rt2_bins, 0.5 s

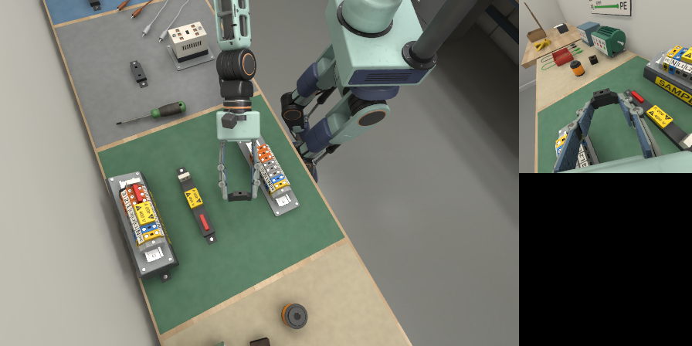R 385 415 110, 1 81 -58, 100 -2 0, 55. Base. Camera 422 662 803, -12 -38 -92, -99 9 9

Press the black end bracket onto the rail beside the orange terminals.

0 105 39 128 127 126 170 176 128 128 128
